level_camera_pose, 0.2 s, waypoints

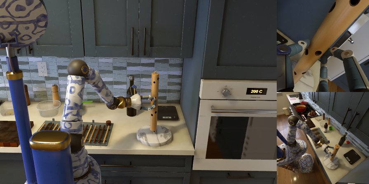R 103 643 1414, 95 6 30, 30 -4 -95, 28, tips 0 -40 147, 2 10 142, -12 10 142. Base. Camera 906, 1 38 92, 100 -1 0
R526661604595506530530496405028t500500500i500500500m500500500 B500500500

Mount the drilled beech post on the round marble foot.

R526661604595506530530496405014t500536485i505475494m499480494
